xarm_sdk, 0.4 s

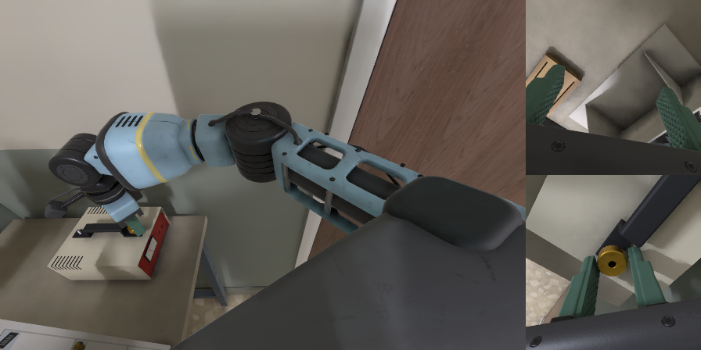R 518 81 118, 0 0 -100, 94 33 0, 30. L 328 381 322, 0 0 -100, 0 -100 0, 90. Base. Camera 121 -42 565, 61 -36 -70, -51 -86 0
right.set_servo_cartesian([517.6, 80.5, 117.6, -179.9, -0.1, 109.3])
right.set_gripper_position(232)
left.set_servo_cartesian([328.3, 381.4, 322.1, 179.9, -0.2, 0.3])
left.set_gripper_position(695)
base.move(0.0, 0.0, 0.0)

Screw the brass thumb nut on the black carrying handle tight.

right.set_servo_cartesian([515.5, 80.6, 118.1, -180.2, 0.1, 82.5])
right.set_gripper_position(0)
left.set_servo_cartesian([328.3, 381.4, 322.2, 179.9, -0.2, 0.3])
base.move(0.0, 0.1, 0.0)
